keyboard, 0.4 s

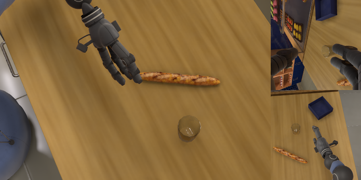R -38 1159 522, 50 56 -66, -39 83 40, 68, tips 0 -48 177, 15 43 178, -15 43 178. Camera 1454, -2 92 38, 100 2 0

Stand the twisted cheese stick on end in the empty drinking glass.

> d14 f39 w24 i18 e3 l10 x20 thumb 0 10 -2 index 0 -10 -1 middle 0 -10 -1
